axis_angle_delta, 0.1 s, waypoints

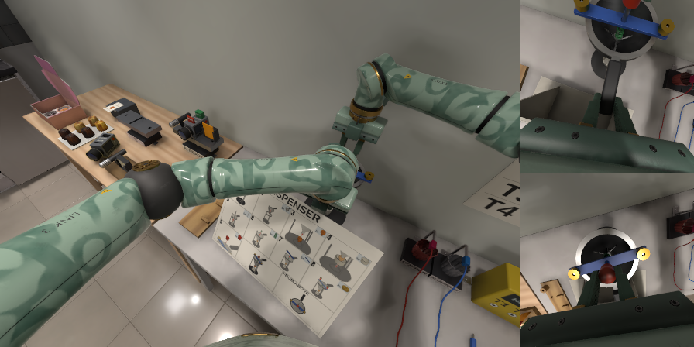R 549 -248 1143, 0 0 -100, -59 -81 0, 27. L 417 -166 1093, 35 -22 -91, -53 -85 1, 24. Base. Head 0 47. Camera 103 -1 1539, 68 0 -73, -1 -100 0

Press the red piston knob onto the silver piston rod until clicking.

right position: 0.0 0.0 -0.5; rotation: -0.07 -0.06 -1.00 0.5; gripper: 1.8
left position: 0.0 0.0 0.0; rotation: -0.44 0.38 0.81 0.3; gripper: 1.9
base: 0.0 0.0 0.0
